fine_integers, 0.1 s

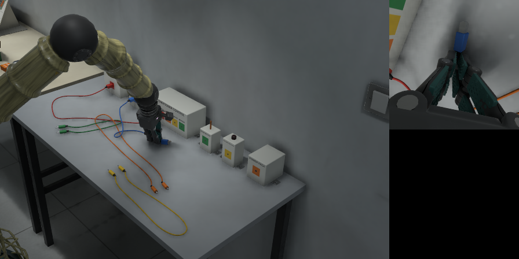R 745 -246 24, 24 19 -95, -86 -42 -30, 6. Base. Camera -81 -1534 1005, 53 67 -53, 79 -61 2
74462,-24618,2414,-24228,14938,-1607,627,0,0,0

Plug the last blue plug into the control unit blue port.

74783,-24464,2772,-26918,14537,441,683,-14,0,-5
